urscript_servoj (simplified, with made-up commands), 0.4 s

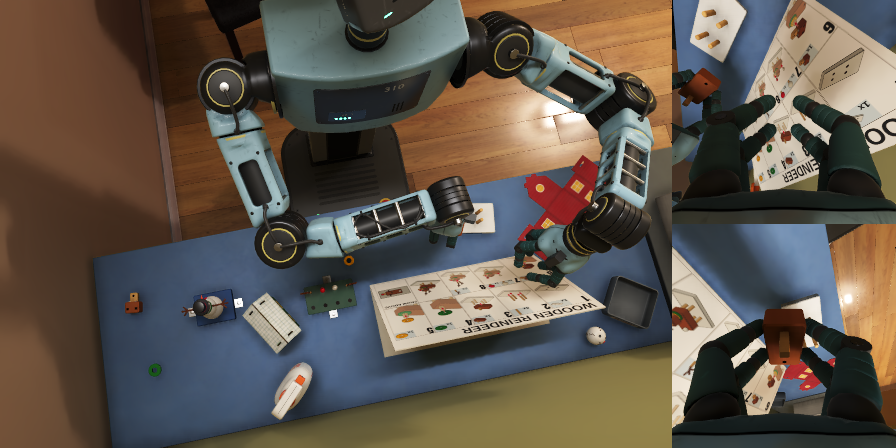R joints 67 -3 -82 98 64 -90 -58, 328 152 861, 4 20 -98, -90 43 5, 34, tips 18 -25 131, 19 26 131, -19 26 131, -19 -25 131. L joints 44 61 -26 116 -97 102 73, 450 267 968, 16 -22 -96, 86 51 3, 17, tips 18 17 131, 19 -16 131, -19 -17 131, -19 16 131. Torso joints 641. Base. Camera 466 -126 1869, -18 4 -98, 18 98 0
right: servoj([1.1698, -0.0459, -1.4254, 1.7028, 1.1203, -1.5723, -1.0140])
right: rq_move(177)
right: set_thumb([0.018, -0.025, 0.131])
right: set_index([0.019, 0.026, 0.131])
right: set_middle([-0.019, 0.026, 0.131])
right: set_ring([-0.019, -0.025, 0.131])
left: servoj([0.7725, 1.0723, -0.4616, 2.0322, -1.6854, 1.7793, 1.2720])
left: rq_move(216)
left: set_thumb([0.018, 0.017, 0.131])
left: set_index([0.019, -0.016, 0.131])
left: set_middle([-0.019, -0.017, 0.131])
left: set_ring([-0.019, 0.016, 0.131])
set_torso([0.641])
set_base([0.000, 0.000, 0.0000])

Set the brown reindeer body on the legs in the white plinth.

right: servoj([1.1546, -0.2640, -1.5067, 1.4564, 1.0771, -1.4244, -1.2707])
right: rq_move(211)
right: set_thumb([0.018, -0.016, 0.129])
right: set_index([0.019, 0.011, 0.128])
right: set_middle([-0.019, 0.012, 0.128])
right: set_ring([-0.019, -0.012, 0.127])
left: servoj([0.7732, 1.0711, -0.4620, 2.0322, -1.6854, 1.7793, 1.2729])
left: rq_move(217)
left: set_ring([-0.019, 0.017, 0.131])
